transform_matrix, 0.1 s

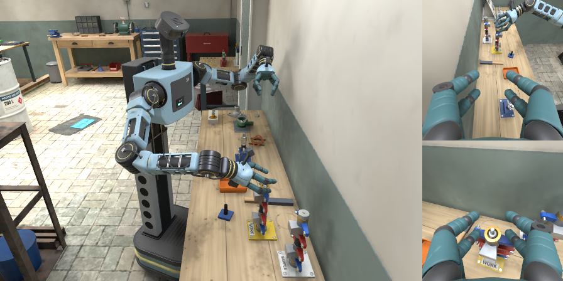R 618 -348 226, 69 56 -47, 63 -77 1, 42, tips 19 -29 131, 19 28 131, -19 30 131, -19 -30 131. L 488 118 381, 27 -74 -62, -94 -34 0, 43, tips 19 29 131, 19 -30 131, -19 -30 131, -19 30 131. Base. Camera 780 -1151 800, -36 81 -46, 91 40 -1
right matrix: 0.357 0.635 0.685 0.618 0.299 -0.773 0.560 -0.348 0.885 0.005 -0.466 0.226; gripper: 0.042; thumb: 0.019 -0.029 0.131; index: 0.019 0.028 0.131; middle: -0.019 0.030 0.131; ring: -0.019 -0.030 0.131
left matrix: 0.214 -0.940 0.267 0.488 -0.579 -0.342 -0.740 0.118 0.787 0.004 -0.618 0.381; gripper: 0.043; thumb: 0.019 0.029 0.131; index: 0.019 -0.030 0.131; middle: -0.019 -0.030 0.131; ring: -0.019 0.030 0.131
base: 0.000 0.000 0.000

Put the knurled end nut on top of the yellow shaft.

right matrix: 0.358 0.635 0.685 0.611 0.299 -0.773 0.560 -0.354 0.885 0.005 -0.466 0.238; gripper: 0.044; thumb: 0.019 -0.030 0.131; index: 0.019 0.030 0.131; ring: -0.019 -0.031 0.131
left index: 0.019 -0.029 0.131; middle: -0.019 -0.031 0.131
